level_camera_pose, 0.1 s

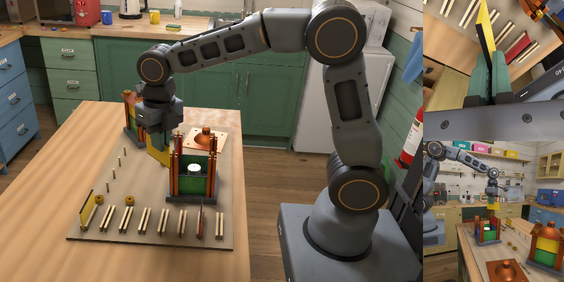R -98 424 684, -1 100 0, 72 1 70, 3. Base. Camera 649, 3 52 86, 100 -5 0
R476606421499600500572501570003 B500500500

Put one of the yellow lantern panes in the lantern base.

R484600426500600499549500587000
